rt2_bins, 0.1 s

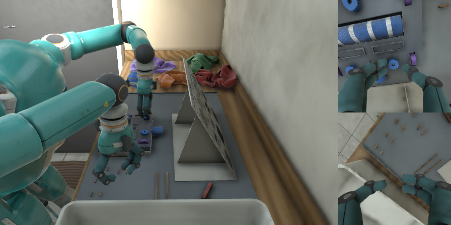R 378 -281 133, 0 0 -100, 68 73 0, 29, tips 0 -24 130, 12 22 130, -12 22 131. L 420 147 78, -1 -1 -100, 23 97 -1, 32, tips 0 25 146, 12 -24 147, -12 -24 147. Base. Camera 490 -807 606, 2 87 -49, 100 -2 0

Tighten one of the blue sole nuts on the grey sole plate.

0 128 128 128 128 128 128 196 128 128 128 128 128 128 128 128 128 128 128 125 128 128 139 190 128 128 128 128 128 128 128 128 128 128 128 128
